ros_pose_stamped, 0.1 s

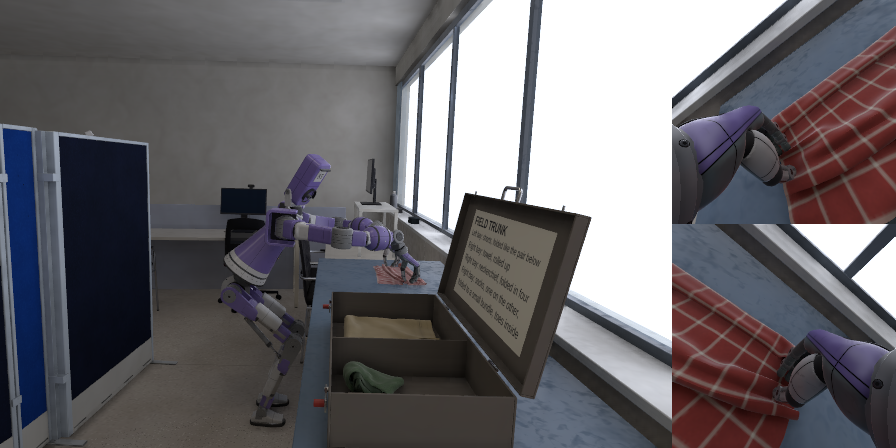R 685 -196 18, -12 -1 -99, 99 7 -13, 16, tips 15 31 124, 21 62 125, 4 62 125, -12 63 121. L 641 137 16, -8 0 -100, -99 -6 8, 23, tips 15 -27 124, 21 -65 125, 4 -66 125, -12 -67 122. Base. Camera 307 -2293 543, 1 99 -12, 100 -1 3
right_pose: {position: {x: 0.6855, y: -0.1961, z: 0.0176}, orientation: {x: -0.682, y: -0.729, z: 0.048, w: 0.040}}
right_gripper: {position: 0.0159}
right_thumb: {thumb_x: 0.0151, thumb_y: 0.0313, thumb_z: 0.1243}
right_index: {index_x: 0.0211, index_y: 0.0621, index_z: 0.1252}
right_middle: {middle_x: 0.0042, middle_y: 0.0624, middle_z: 0.1250}
right_ring: {ring_x: -0.0124, ring_y: 0.0629, ring_z: 0.1215}
left_pose: {position: {x: 0.6413, y: 0.1373, z: 0.0164}, orientation: {x: 0.727, y: -0.685, z: -0.028, w: 0.030}}
left_gripper: {position: 0.0231}
left_thumb: {thumb_x: 0.0149, thumb_y: -0.0273, thumb_z: 0.1244}
left_index: {index_x: 0.0213, index_y: -0.0651, index_z: 0.1253}
left_middle: {middle_x: 0.0040, middle_y: -0.0658, middle_z: 0.1253}
left_ring: {ring_x: -0.0124, ring_y: -0.0668, ring_z: 0.1215}
base: {forward: 0.0000, left: 0.0000, turn_left: 0.000}

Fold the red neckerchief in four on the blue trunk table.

right_pose: {position: {x: 0.6857, y: -0.1960, z: 0.0173}, orientation: {x: -0.682, y: -0.729, z: 0.048, w: 0.041}}
right_thumb: {thumb_x: 0.0153, thumb_y: 0.0311, thumb_z: 0.1246}
right_index: {index_x: 0.0211, index_y: 0.0623, index_z: 0.1253}
right_middle: {middle_x: 0.0043, middle_y: 0.0630, middle_z: 0.1249}
right_ring: {ring_x: -0.0124, ring_y: 0.0633, ring_z: 0.1214}
left_pose: {position: {x: 0.6443, y: 0.1375, z: 0.0144}, orientation: {x: 0.728, y: -0.685, z: -0.026, w: 0.028}}
left_gripper: {position: 0.0306}
left_thumb: {thumb_x: 0.0149, thumb_y: -0.0233, thumb_z: 0.1243}
left_index: {index_x: 0.0213, index_y: -0.0731, index_z: 0.1253}
left_middle: {middle_x: 0.0040, middle_y: -0.0698, middle_z: 0.1253}
left_ring: {ring_x: -0.0125, ring_y: -0.0708, ring_z: 0.1215}
base: {forward: 0.0000, left: -0.0001, turn_left: 0.000}
